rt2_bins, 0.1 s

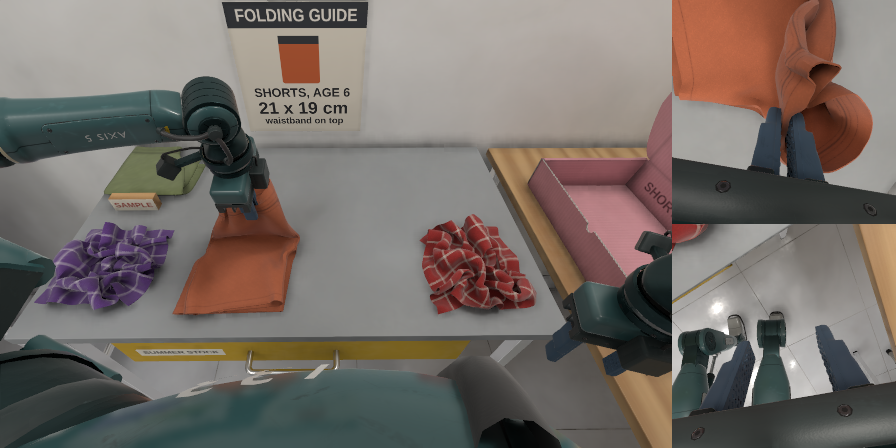R 352 -200 912, 0 -1 -100, 12 -99 1, 56. L 415 314 916, 17 6 -98, 91 37 18, 7. Base. Head 22 48. Camera 103 30 1318, 62 25 -74, 37 -93 0

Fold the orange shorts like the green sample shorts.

0 128 128 128 128 128 128 126 131 127 128 128 129 127 244 127 126 130 128 128
